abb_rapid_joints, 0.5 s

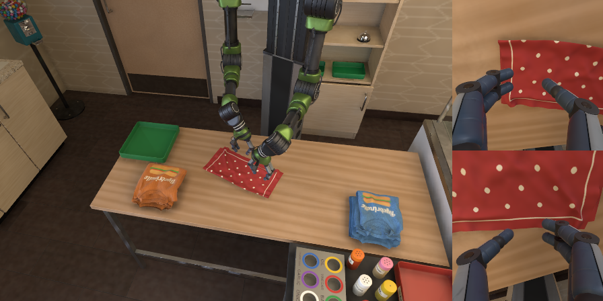R joints -34 -3 89 36 -68 108, 382 50 71, 4 0 -100, 11 -99 1, 42, tips 0 -30 145, 12 29 147, -12 29 147. L joints 9 -1 90 39 -89 86, 467 216 88, 4 3 -100, 11 -99 -2, 42, tips 0 30 145, 12 -29 147, -12 -29 146. Torso joints 788. Base. Camera 1218 675 1190, -51 -45 -73, -61 79 -6
T_ROB_R: MoveAbsJ [-33.8,-2.5,89.0,36.5,-68.5,108.4], vmax, fine, tool0;
T_ROB_R: g_MoveTo 42.1;
T_ROB_R: Set_thumb [0.0,-29.9,145.4];
T_ROB_R: Set_index [11.5,29.3,147.0];
T_ROB_R: Set_middle [-11.5,29.3,147.0];
T_ROB_L: MoveAbsJ [8.9,-0.9,90.4,38.7,-89.3,86.2], vmax, fine, tool0;
T_ROB_L: g_MoveTo 42.3;
T_ROB_L: Set_thumb [0.0,30.3,145.4];
T_ROB_L: Set_index [11.5,-29.1,146.8];
T_ROB_L: Set_middle [-11.5,-29.0,146.5];
Set_torso [788.0];
Set_base [0.0,0.0,0.0];

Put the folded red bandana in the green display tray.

T_ROB_R: MoveAbsJ [-37.0,-2.2,87.1,34.4,-66.3,113.6], vmax, fine, tool0;
T_ROB_R: g_MoveTo 43.7;
T_ROB_R: Set_thumb [0.0,-30.1,145.3];
T_ROB_R: Set_index [11.5,29.9,146.9];
T_ROB_R: Set_middle [-11.5,29.9,147.0];
T_ROB_L: MoveAbsJ [-2.5,5.8,80.4,38.2,-82.2,93.0], vmax, fine, tool0;
T_ROB_L: g_MoveTo 43.3;
T_ROB_L: Set_index [11.5,-29.6,146.8];
T_ROB_L: Set_middle [-11.5,-30.0,146.5];
Set_base [0.2,-0.1,0.0];
